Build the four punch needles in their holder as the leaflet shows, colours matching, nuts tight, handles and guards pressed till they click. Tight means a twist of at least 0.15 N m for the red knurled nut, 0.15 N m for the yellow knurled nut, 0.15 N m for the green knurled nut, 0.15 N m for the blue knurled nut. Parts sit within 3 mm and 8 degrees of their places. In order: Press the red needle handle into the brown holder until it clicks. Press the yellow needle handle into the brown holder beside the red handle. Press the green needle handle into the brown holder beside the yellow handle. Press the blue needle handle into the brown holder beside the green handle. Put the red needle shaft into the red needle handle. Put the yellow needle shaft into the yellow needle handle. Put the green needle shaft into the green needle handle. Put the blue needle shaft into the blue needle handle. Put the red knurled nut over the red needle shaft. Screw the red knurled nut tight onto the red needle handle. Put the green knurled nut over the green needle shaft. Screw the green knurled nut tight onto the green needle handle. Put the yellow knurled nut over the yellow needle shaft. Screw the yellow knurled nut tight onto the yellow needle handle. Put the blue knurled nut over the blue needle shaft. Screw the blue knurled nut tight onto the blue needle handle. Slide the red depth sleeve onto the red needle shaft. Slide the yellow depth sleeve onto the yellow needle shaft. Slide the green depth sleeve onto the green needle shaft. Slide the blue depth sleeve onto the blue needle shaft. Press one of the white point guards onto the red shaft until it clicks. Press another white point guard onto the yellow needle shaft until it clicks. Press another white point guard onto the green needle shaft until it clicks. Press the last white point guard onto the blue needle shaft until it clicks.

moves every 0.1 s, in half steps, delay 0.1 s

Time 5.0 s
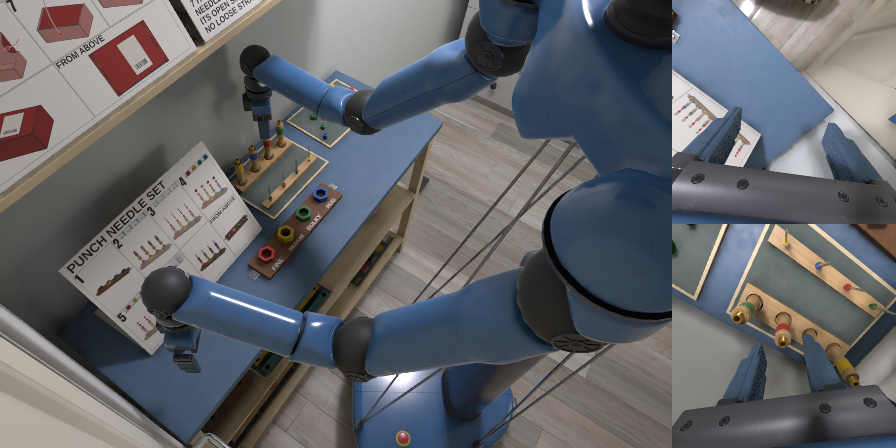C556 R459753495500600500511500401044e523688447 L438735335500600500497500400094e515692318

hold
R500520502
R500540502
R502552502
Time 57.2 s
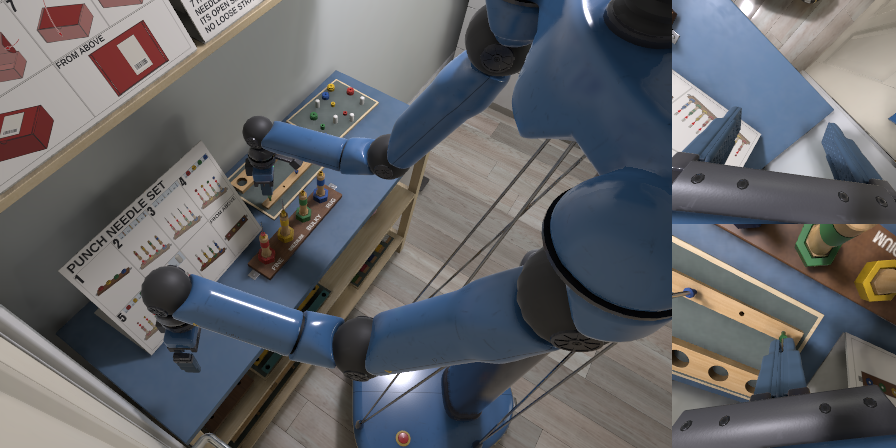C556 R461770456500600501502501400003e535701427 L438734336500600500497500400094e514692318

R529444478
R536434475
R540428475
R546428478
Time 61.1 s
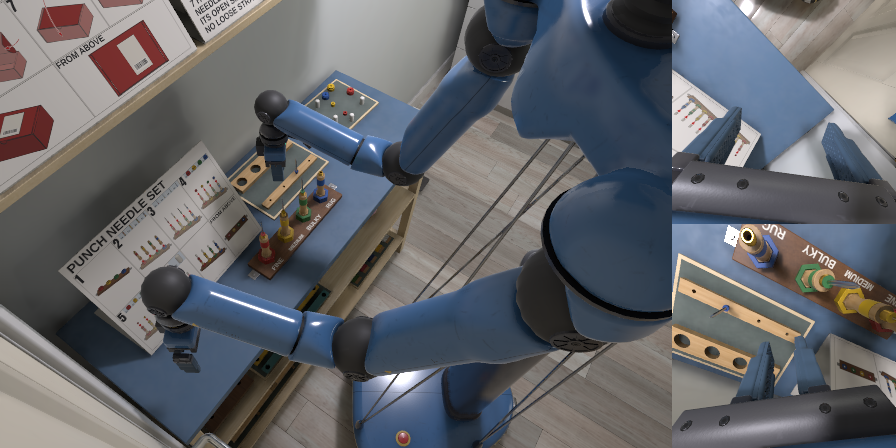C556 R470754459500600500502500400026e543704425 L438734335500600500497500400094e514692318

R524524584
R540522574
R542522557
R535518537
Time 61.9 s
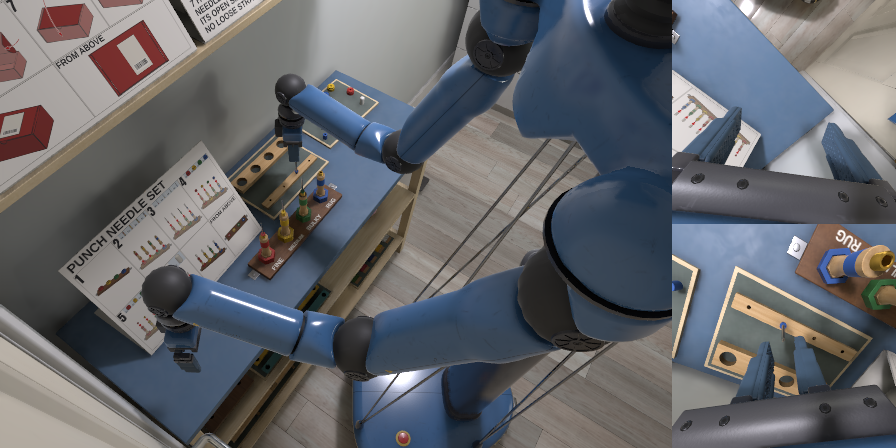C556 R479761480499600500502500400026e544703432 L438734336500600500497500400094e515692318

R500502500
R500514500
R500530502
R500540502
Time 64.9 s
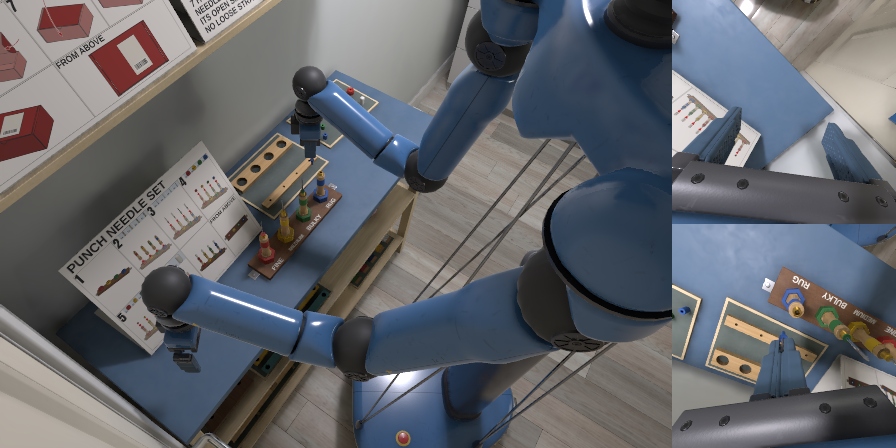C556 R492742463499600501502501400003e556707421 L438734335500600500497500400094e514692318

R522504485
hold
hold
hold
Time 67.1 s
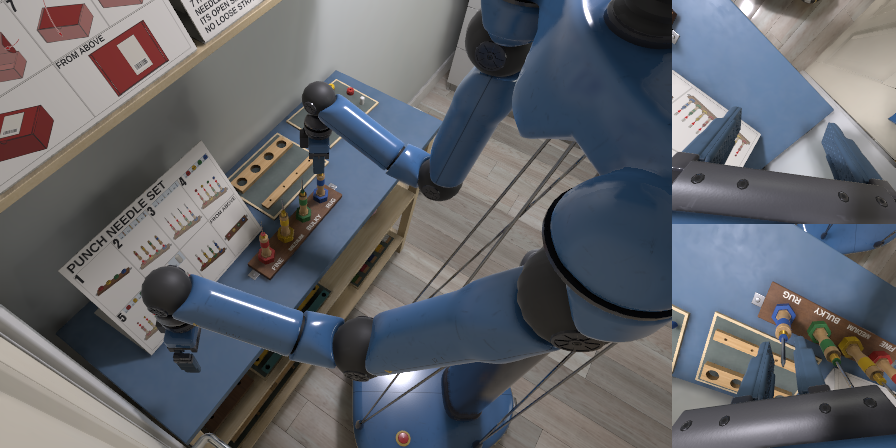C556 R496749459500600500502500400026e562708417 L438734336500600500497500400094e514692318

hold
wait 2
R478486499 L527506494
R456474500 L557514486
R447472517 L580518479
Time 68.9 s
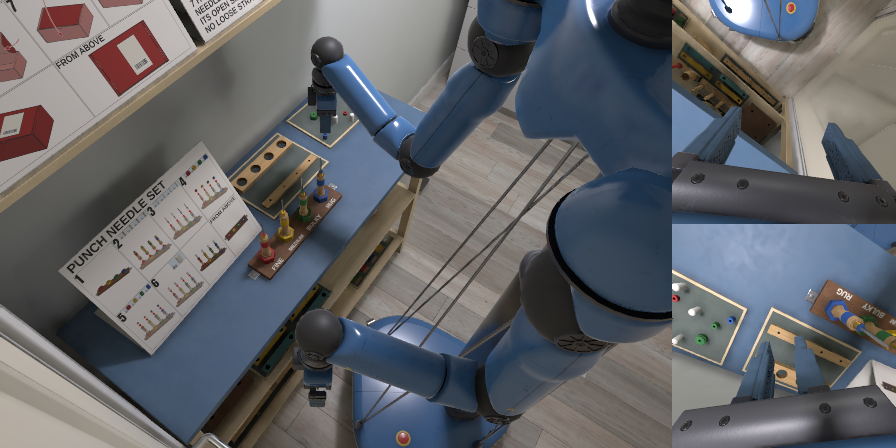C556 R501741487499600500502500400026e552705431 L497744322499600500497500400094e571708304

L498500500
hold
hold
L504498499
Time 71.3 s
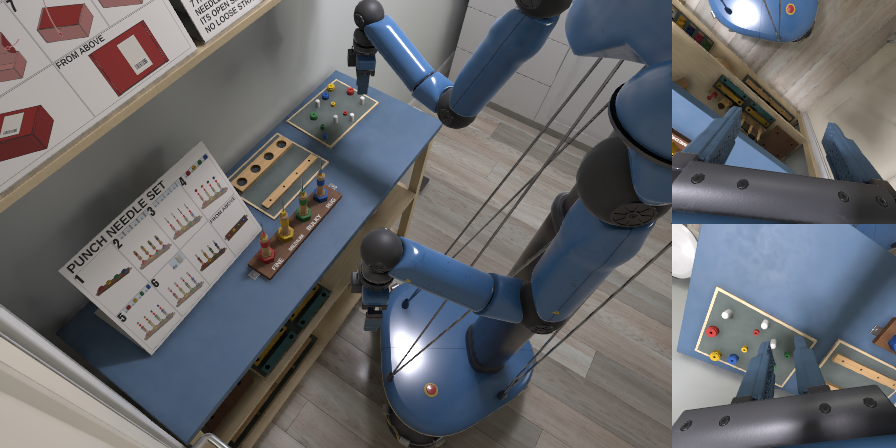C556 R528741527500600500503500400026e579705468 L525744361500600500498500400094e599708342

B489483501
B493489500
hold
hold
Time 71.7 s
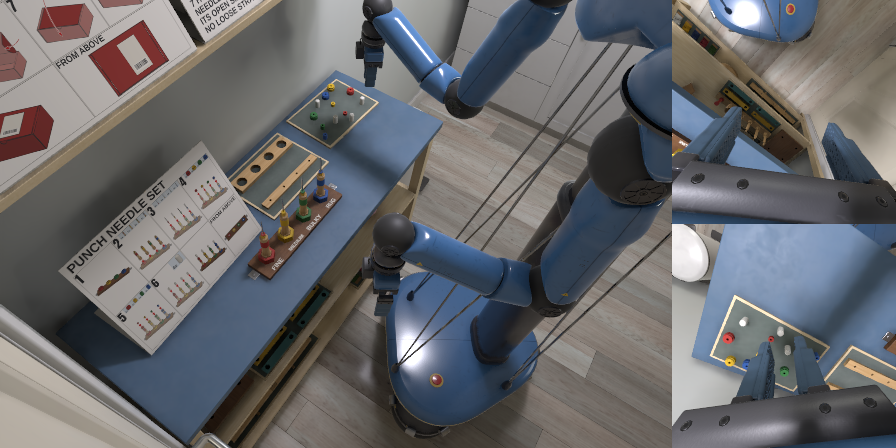C556 R533741533499600500503500400026e584705476 L530744368500600500498500400094e605708350

hold
hold
hold
hold
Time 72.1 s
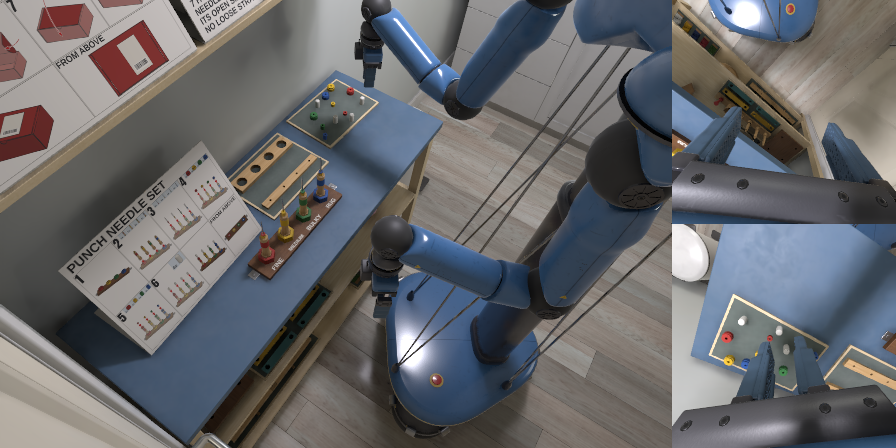C556 R532741532500600500503500400026e584705476 L529744366500600500498500400094e605708350

hold
hold
hold
hold
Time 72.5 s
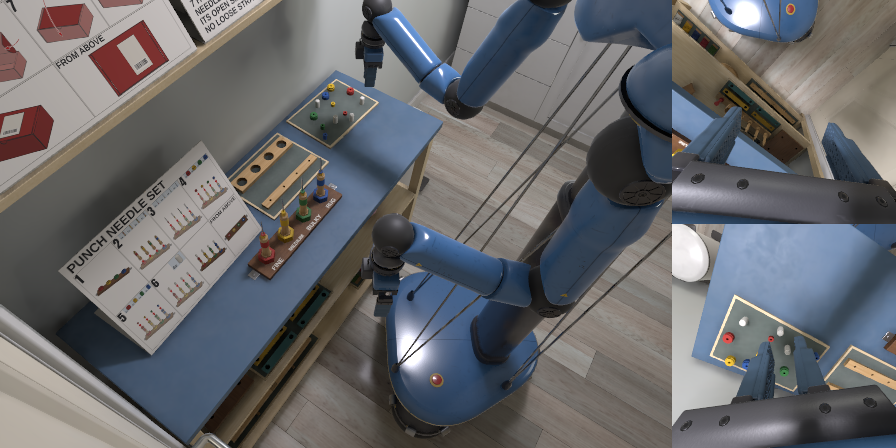C556 R532741533500600500503500400026e585705477 L530744367500600500498500400094e605708350

R492502527500508500515
R486506559500518500500
R479510580500524500500
R473512593500528500500
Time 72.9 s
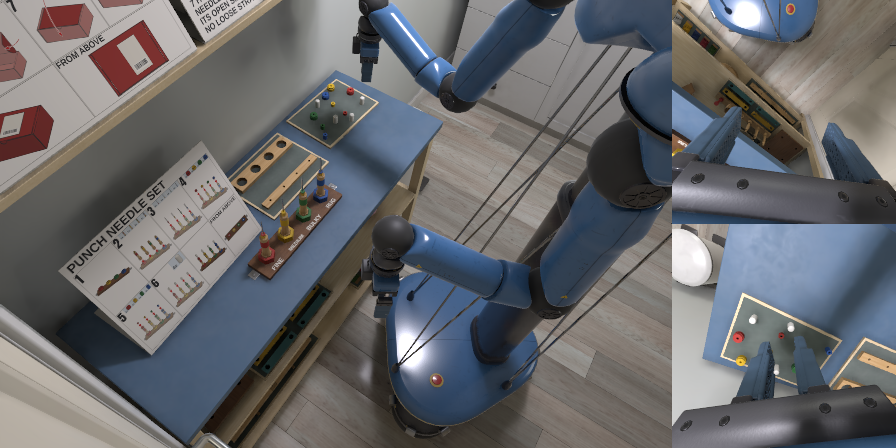C556 R530742541500600500494500400026e582703481 L530744367500600500498500400094e605708350

R470510599500530500500
R470508597502528500500
R475508579502524500500
R482506556502518500500
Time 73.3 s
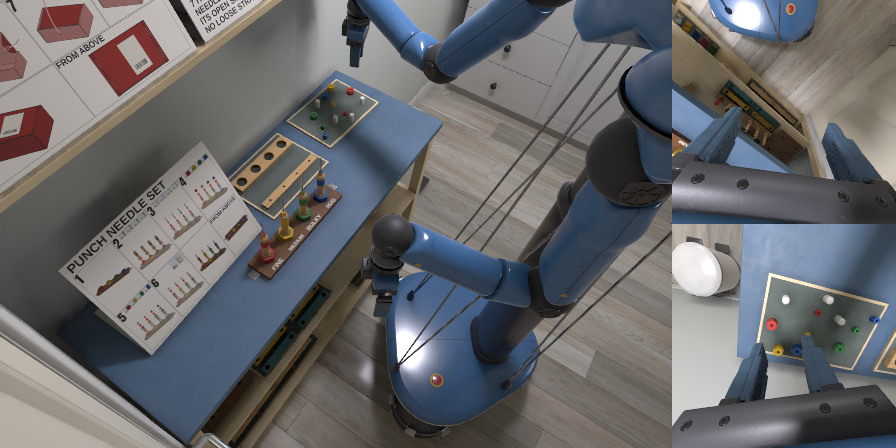C556 R524745562500600500473500404041e572695497 L530744367500600500498500400094e605708350

R490502529502510500500
hold
R500498500
hold
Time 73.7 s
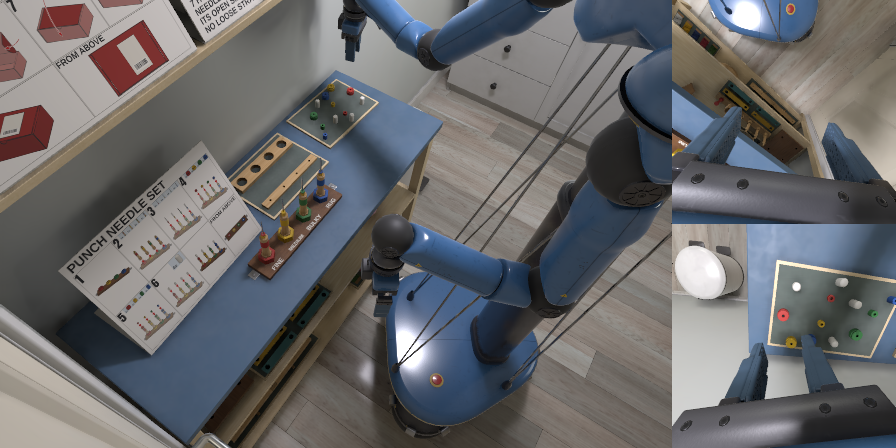C556 R522745568500600500466500406041e569690503 L530744367500600500498500400094e605708350

hold
hold
R500502502
hold
hold
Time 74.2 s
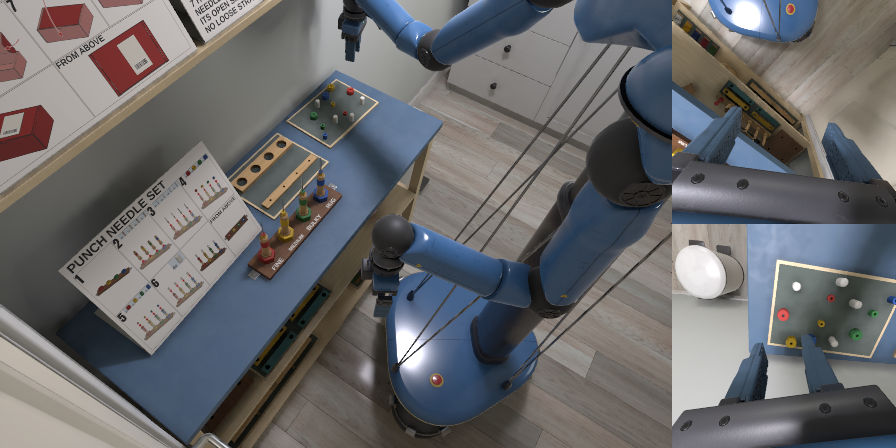C556 R522745568500600500466500406041e569690503 L530744367500600500498500400094e605708350

hold
R498502500 L500504500
R498514500e500514502 L500514500e500514500
R500528500e500532500 L500528500e500532500
R502542500e502542500 L500540500e500540500
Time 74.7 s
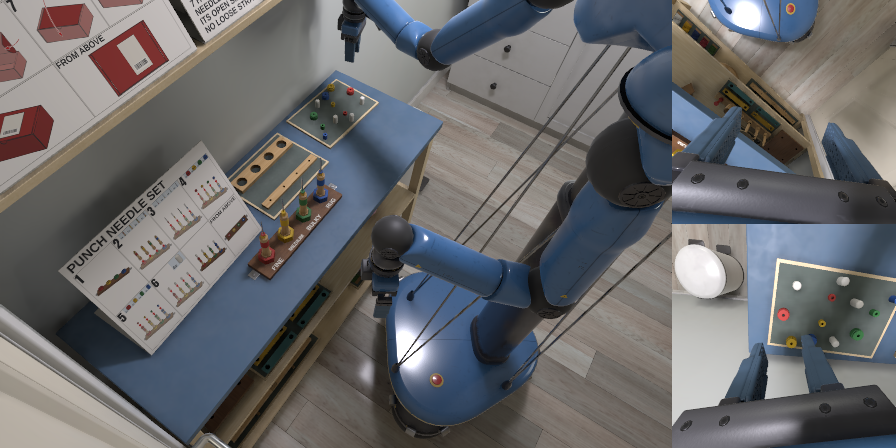C556 R522747568500600500466500406041e568691503 L530746367500600500498500400094e605709350

R500550500e500540500 L500550500e502540500
R500548500e500540500 L500550500e504540499
R500542498e500540500 L500542500e502540500
R500536500e500540500 L502536500e500540500
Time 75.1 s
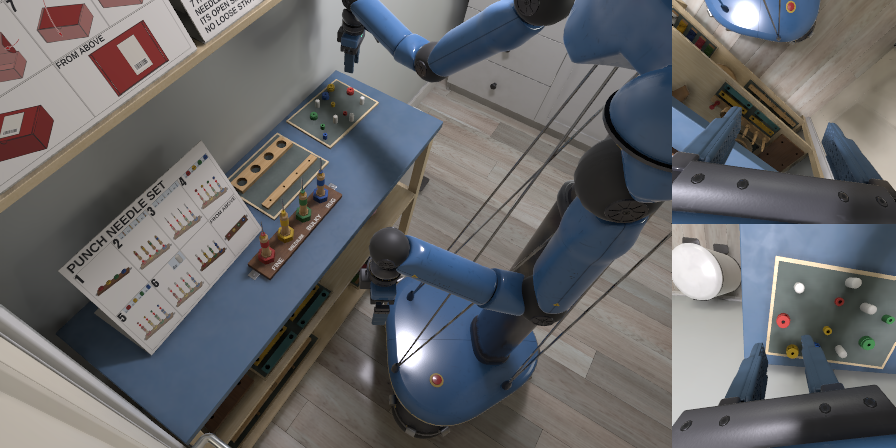C556 R522757568500600500466500406041e568701503 L530756367500600500498500400094e605718350

R500538500e500540500 L502538498e500540500
R500538500e500540500 L500540498e500540500
R500540500e500540500 L500540500e500540500
R500540500e500540500 L500538500e500540500
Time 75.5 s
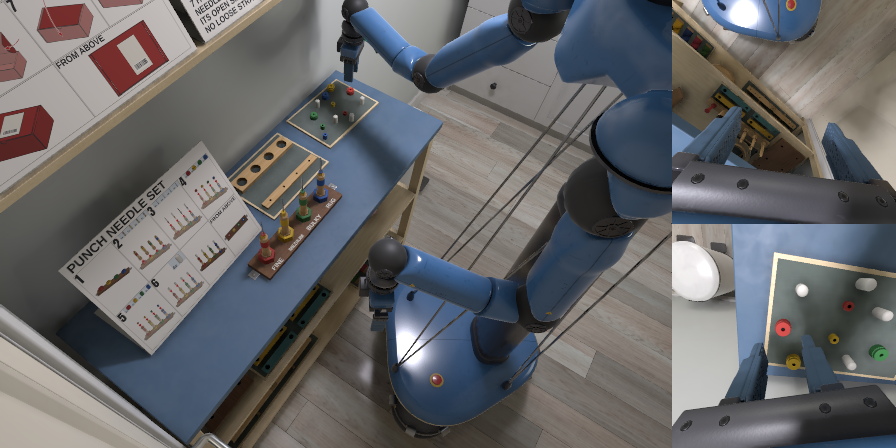C556 R522766568500600500466500406041e568710503 L530765367500600500498500400094e605727350

R500532500e500540500 L500532500e498540500
R500520500e500534500 L500520500e496534501
hold
hold
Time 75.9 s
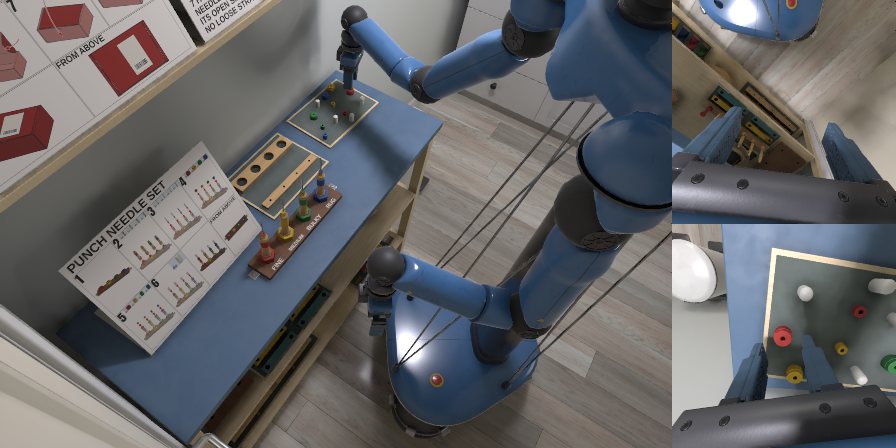C556 R522774568500600500466500406041e568718503 L530772367500600500498500400094e605735350

hold
R502500498
hold
R502508500
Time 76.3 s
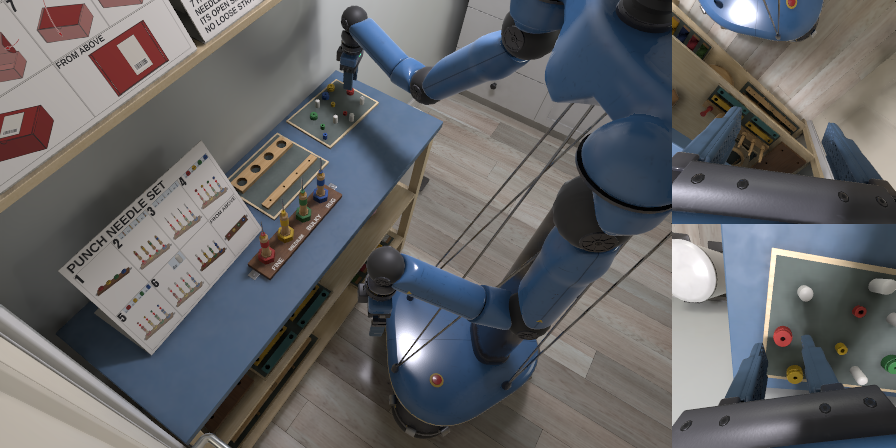C556 R522773568500600500466500406041e568718503 L530772367500600500498500400094e605736350

R504528501
R504540501498500502500
R502540500
R500530500
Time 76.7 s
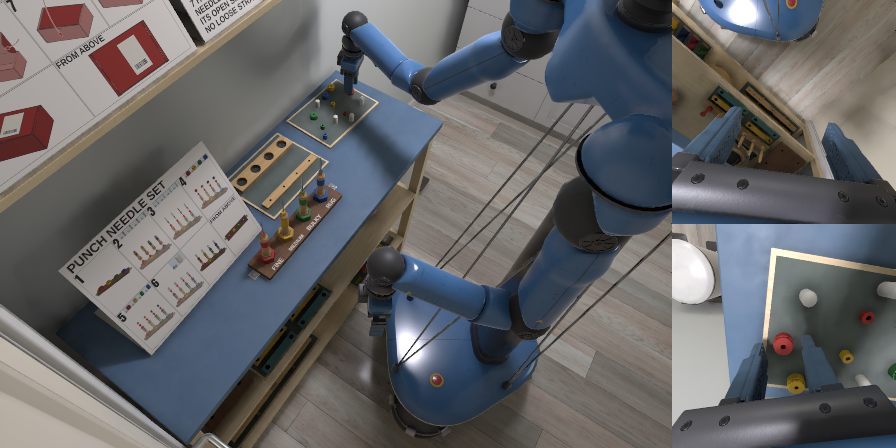C556 R522779568500600499466499406041e569718503 L530772367500600500498500400094e605736350

hold
R500502498
R502500498500500500460
hold
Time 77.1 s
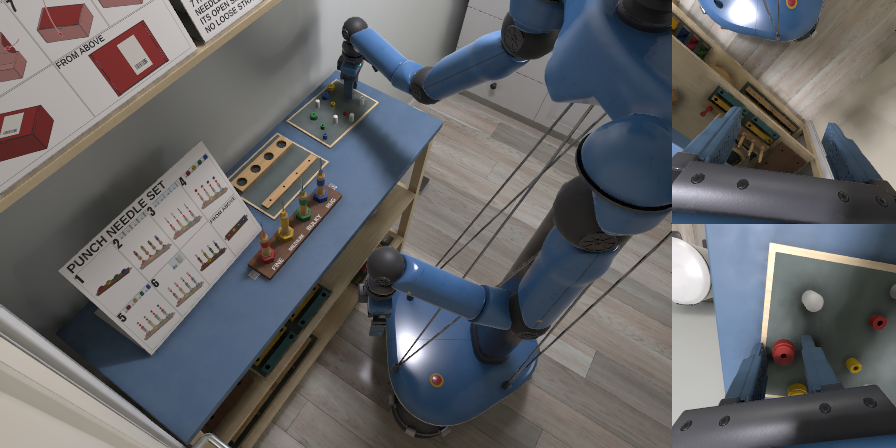C556 R522783568499600499466499406041e569718503 L530772367500600500498500400094e605736350

hold
hold
hold
hold
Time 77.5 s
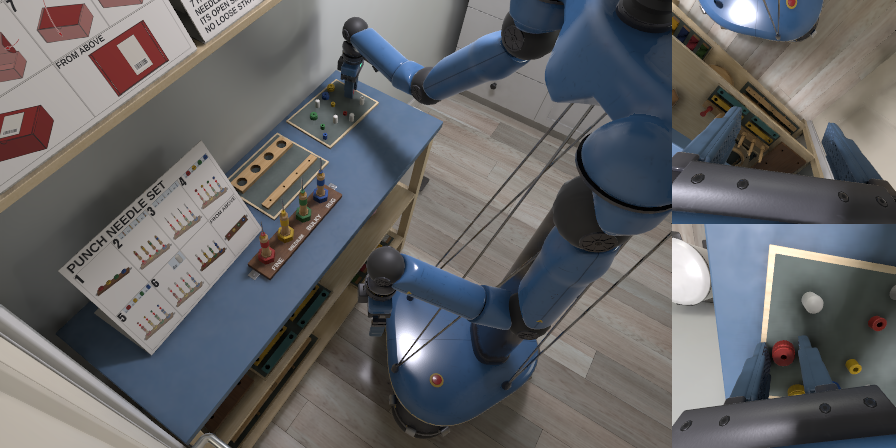C556 R522783568499600499466499406027e569718503 L530772367500600500498500400094e605736350

hold
hold
R500498500 L500498500
R500488500e500490500 L500488500e500490500
R500474500e500474500 L500474500e500474500
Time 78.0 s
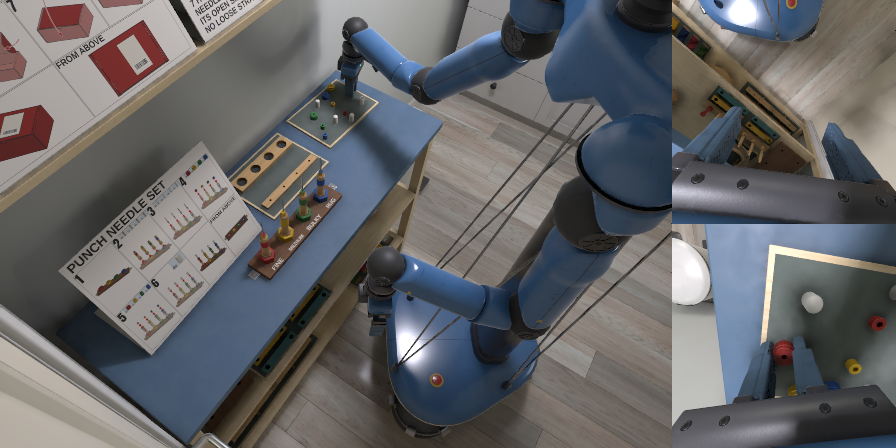C556 R522782568499600499466499406024e569718503 L530772367500600500498500400094e605736350

R500460500e500462500 L500462500e500462500
R500450500e500460500 L500452500e498460500
R500452500e500460500 L500452500e498460500
R500456500e500460500 L500456500e498460500
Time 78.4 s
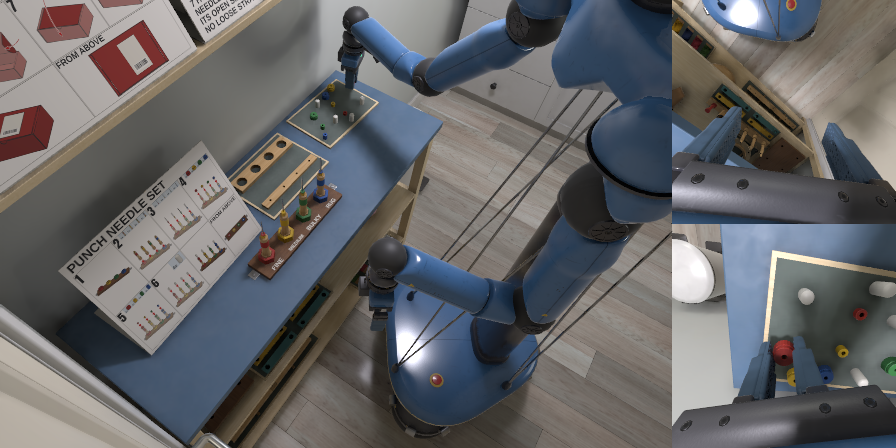C556 R522773568499600499466499406024e569711503 L530762367500600500498500400094e604728350

R500460500e500460500 L500460500e500460500
R500462500e500460500 L500462500e500460500
R500460500e500460500 L500460500e500460500
R500460500e500460500 L500460500e500460500
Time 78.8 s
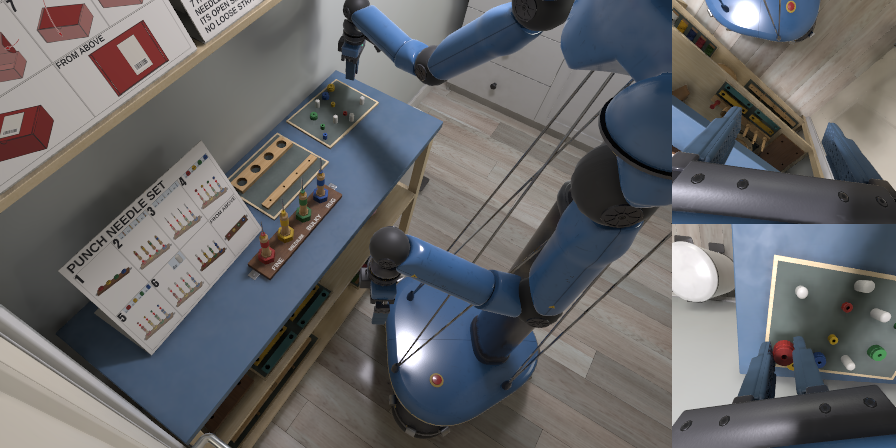C556 R522764568499600499466499406024e569702503 L530753367500600500498500400094e604719350

R500460500e500460500 L500460498e500460500
R500460500e500462498 L502460498e502460500
R500466500e500462500 L502466500e502460498
R502480500e500466500 L500480500e504466499
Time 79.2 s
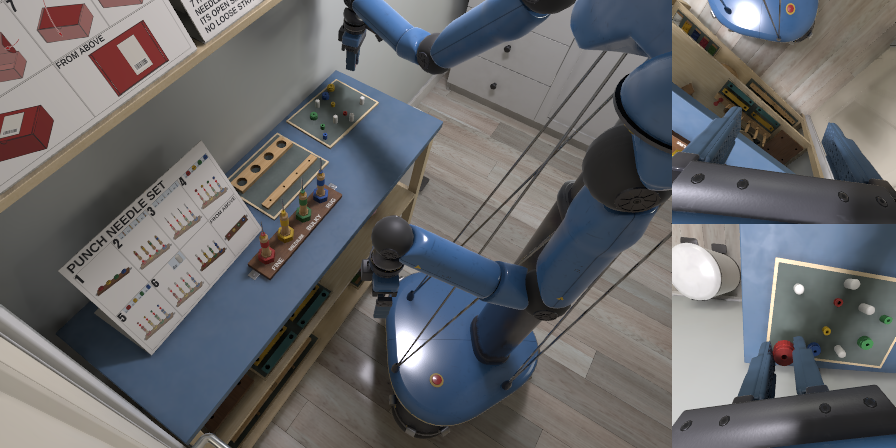C556 R522755568499600499466499406024e569693503 L530744367500600500498500400094e604711350

hold
hold
hold
hold
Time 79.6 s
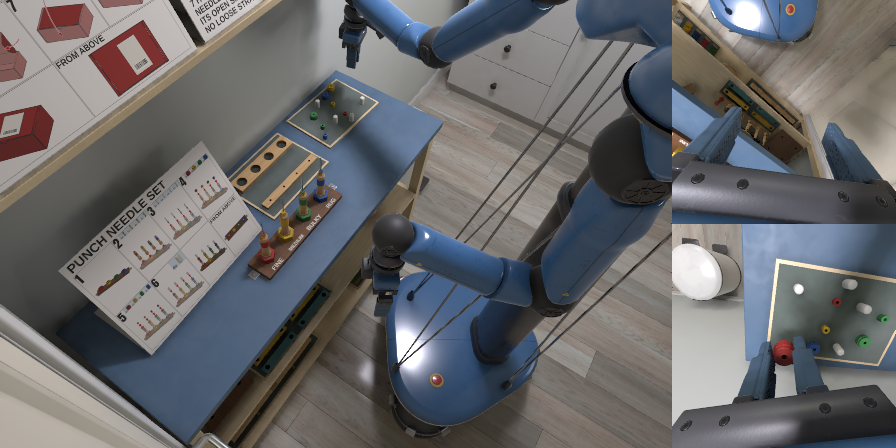C556 R522753568499600499466499406024e569689504 L530743367500600500498500400094e605706350

hold
R491492477500490500500
R481488451500478500500
R473486434502470500500
R471482423500466500500
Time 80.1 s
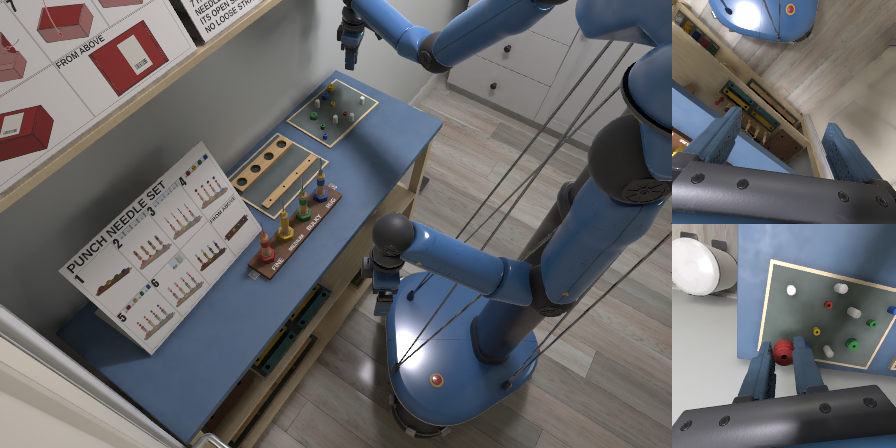C556 R520752563499600499474499403024e569691500 L530743367500600500498500400094e605706350

R469482419500462500500
R467484419500462500500
R467484419498464500500
R469482421498464500500
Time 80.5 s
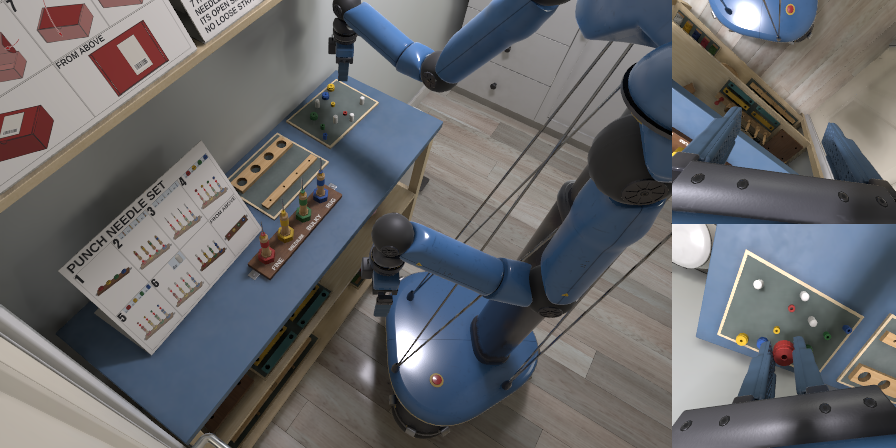C556 R513748545499600500502501400024e570696489 L530743367500600500498500400094e605706350

R471484421500462500500
R471484419500462500500
R469484419498464500500
R469484417498464500500
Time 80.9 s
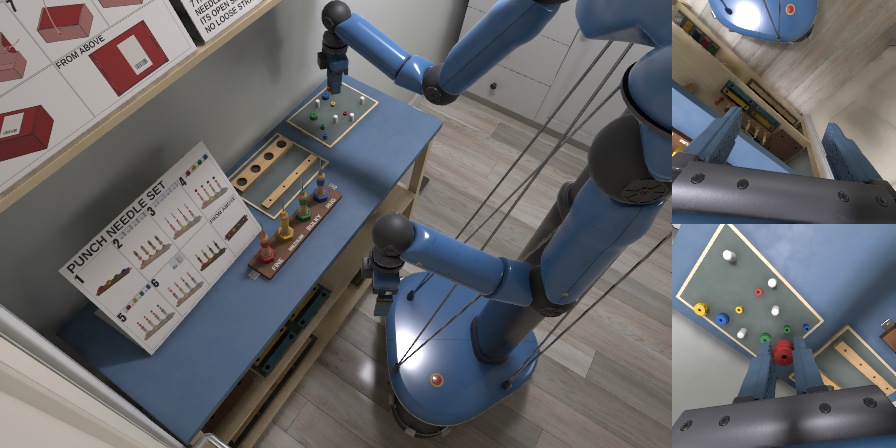C556 R506745528500600501531501405024e570699481 L530743367500600500498500400094e605706350

R471484419500464500500
R471486419500464500500
R471488419498462500500
R473488417498462500500
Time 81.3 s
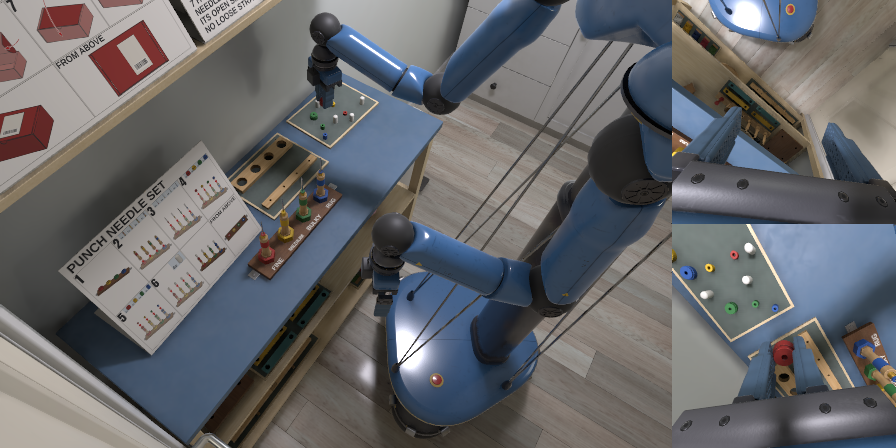C556 R499741509500600501556501417024e570700475 L530743367500600500498500400094e605706350

R473486417500464500500
R471488417500464500500
R469490417500464500500
R471490417498462500500
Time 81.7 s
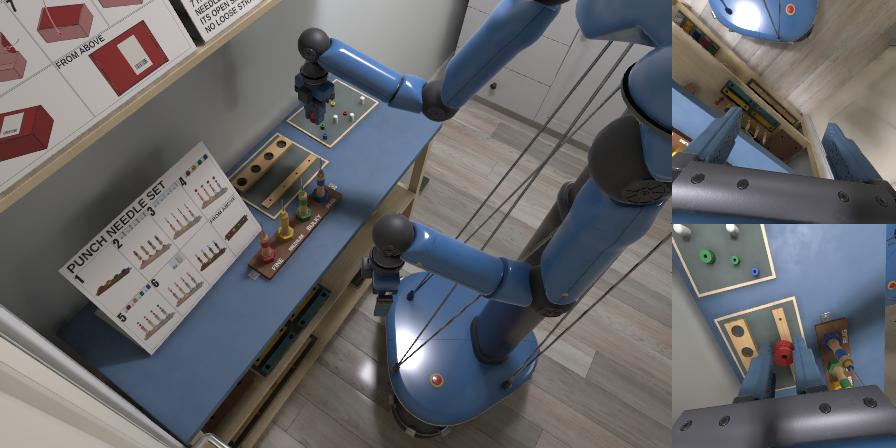C556 R493739491500600501578500437024e567700469 L530743367500600500498500400094e605706350

R471490417498462500500
R471490419500464502500
R471490419500464502500
R471490419498464500500
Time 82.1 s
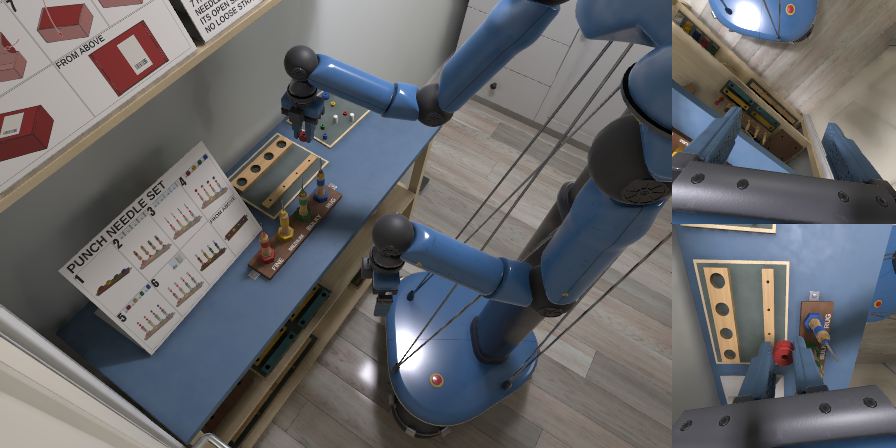C556 R486737472500600501592500462024e563699464 L530743367500600500498500400094e605706350

R471490417498464500500
R471492417500462500500
R469494417500462500500
R469496417500464500500
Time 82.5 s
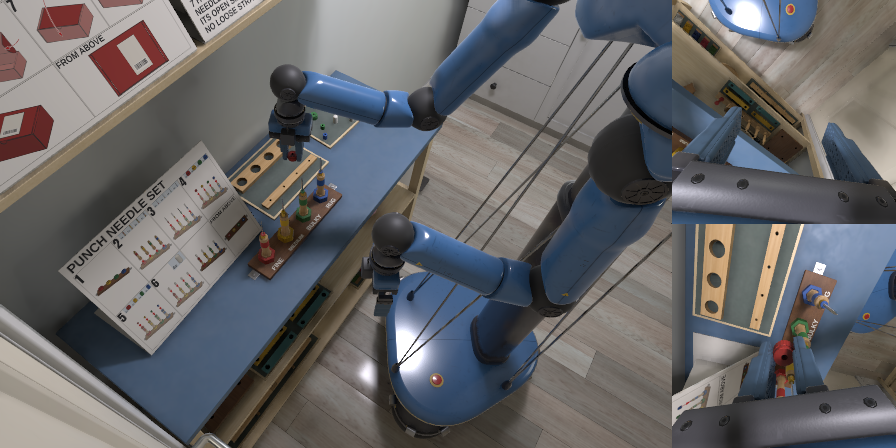C556 R479735454500600500599500490024e557696457 L530743367500600500498500400094e605706350

R469498417500464500500
R471498419498462500500
R471500419498462502500
R469504419500464502500
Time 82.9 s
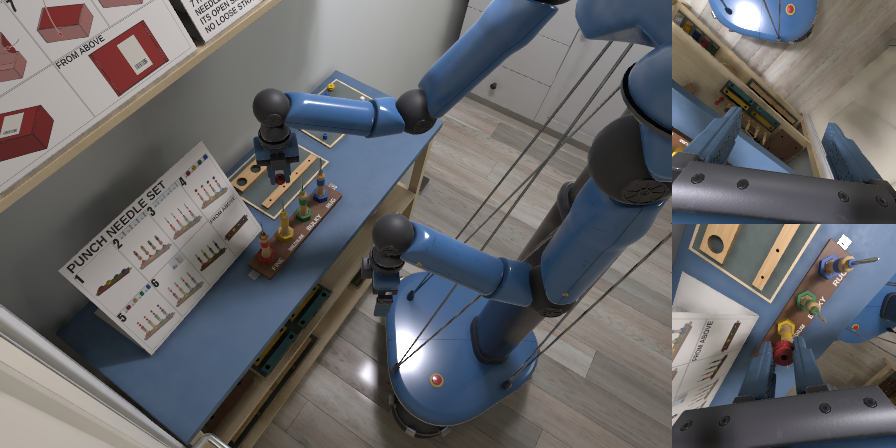C556 R472734435501600501598499519024e549690450 L530743367500600500498500400094e605706350

R469508419500464500500
R471510421500464500500
R475512434498470502500
R481510451498478502500
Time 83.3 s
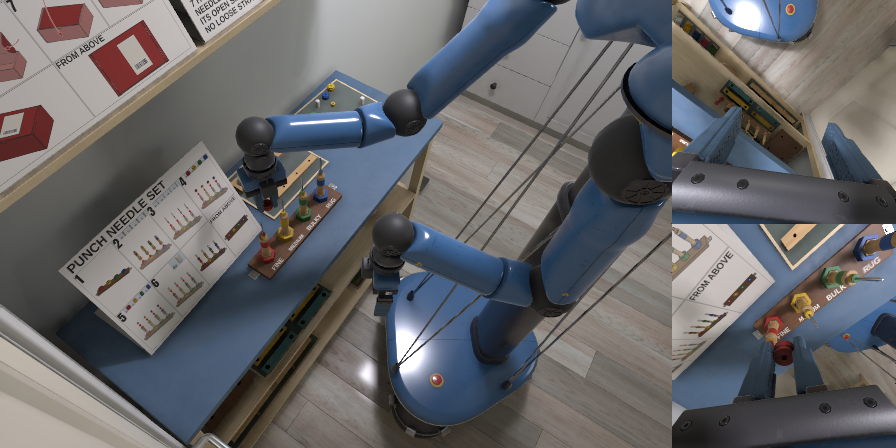C556 R466736417501600501589499546024e541682441 L530743367500600500498500400094e605706350

R491504475500488502500
R499500494
hold
hold
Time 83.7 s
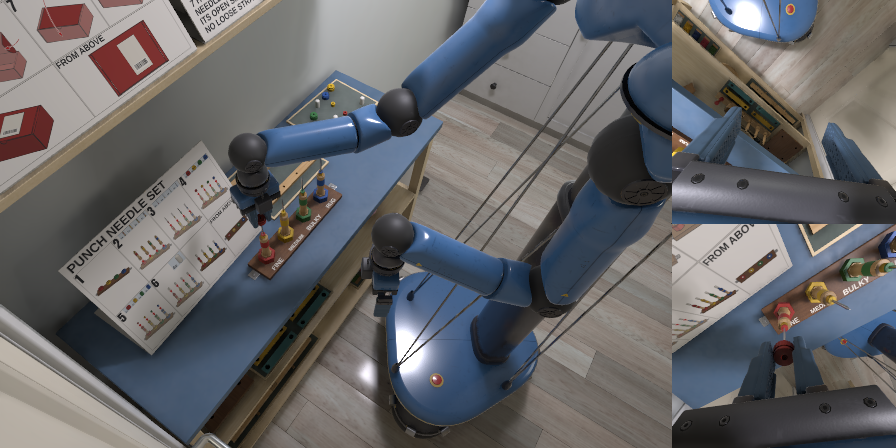C556 R463738410500600501583500555024e538679437 L530743367500600500498500400094e605706350

hold
hold
R497500504
R497504506
